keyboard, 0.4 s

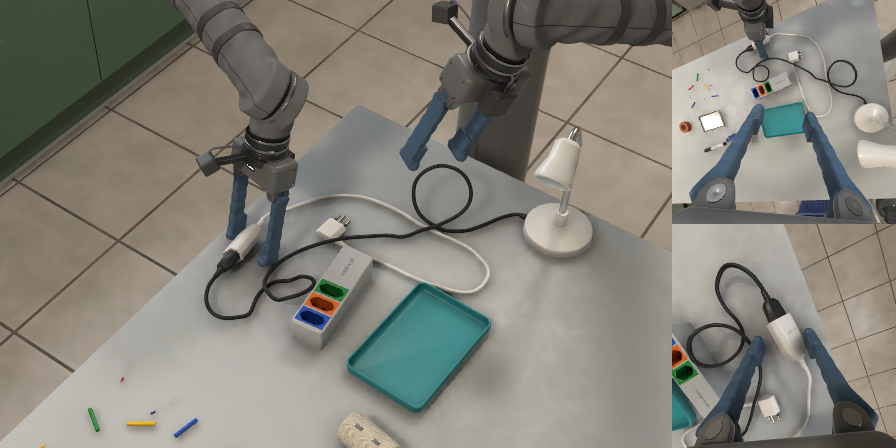R -107 1246 1118, -14 97 -22, -65 7 75, 62. L 141 977 1037, -33 94 7, 83 26 49, 62. Camera 1269, 1 73 68, 100 -1 0

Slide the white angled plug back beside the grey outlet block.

R> d36 r56 w25 q9 j2
